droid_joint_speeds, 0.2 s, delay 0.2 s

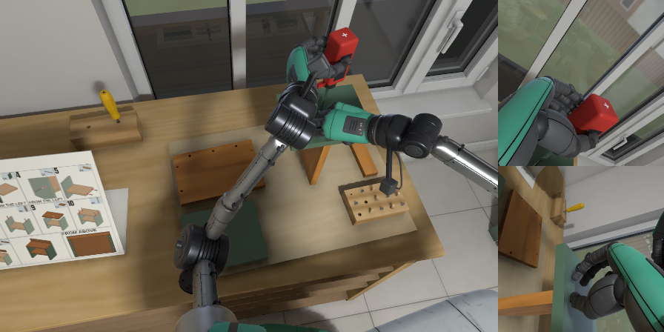R joints 89 34 -75 99 80 -43 -29, 554 59 248, 54 20 -82, 2 97 26, 15, tips 14 32 124, 24 62 125, 6 62 125, -10 40 66, -21 39 59. L joints 57 18 -23 112 15 -73 103, 615 70 417, 62 -75 -23, -77 -63 -4, 37, tips 19 -20 125, 23 -72 125, 5 -72 125, -13 -73 121, -27 -68 109. Torso joints 276. Base. Camera 82 187 880, 50 4 -87, 10 -99 1

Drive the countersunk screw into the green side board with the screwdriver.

[0.00, 0.00, 0.00, 0.00, 0.00, 0.00, 0.00, 0.76, 0.000, 0.000, 0.000, 0.000, 0.000, 0.000, 0.000, 0.000, 0.000, 0.000, 0.000, 0.000, 0.000, 0.000, 0.000, 0.00, 0.00, 0.00, 0.00, 0.00, 0.00, 0.00, 0.77, 0.000, 0.000, 0.000, 0.000, 0.000, 0.000, 0.000, 0.000, 0.000, 0.000, 0.000, 0.000, 0.000, 0.000, 0.000, 0.000, 0.000, 0.000, 0.00]
